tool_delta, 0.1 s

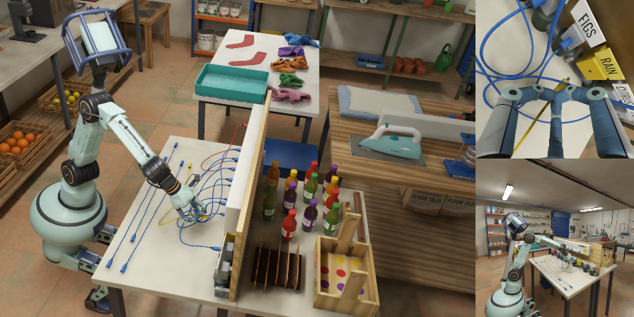R -59 1065 1051, 60 80 -2, 18 -17 -97, 0, tips 0 -8 133, 5 3 129, -7 7 134. Base. Camera 1165, 5 60 80, 100 -8 0

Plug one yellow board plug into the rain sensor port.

R504537534500500500508t500517486i484490485m521485478 B500500500
